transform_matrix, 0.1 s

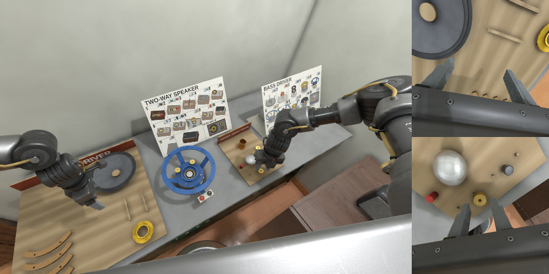R 450 -327 58, 0 0 -100, -15 -99 0, 36. L 398 354 132, 0 0 -100, -91 -42 0, 88. Base. Camera 124 -11 764, 61 -9 -79, -15 -99 0
right matrix: 0.989 -0.149 0.000 0.450 -0.149 -0.989 -0.001 -0.327 0.000 0.001 -1.000 0.058; gripper: 0.036
left matrix: 0.423 -0.906 0.002 0.398 -0.906 -0.423 0.004 0.354 -0.003 -0.003 -1.000 0.132; gripper: 0.088
base: 0.000 0.000 0.000

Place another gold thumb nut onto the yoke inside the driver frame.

right matrix: 0.987 -0.159 0.000 0.451 -0.159 -0.987 -0.001 -0.326 0.000 0.001 -1.000 0.038
left matrix: 0.423 -0.906 0.002 0.398 -0.906 -0.423 0.005 0.354 -0.004 -0.004 -1.000 0.132
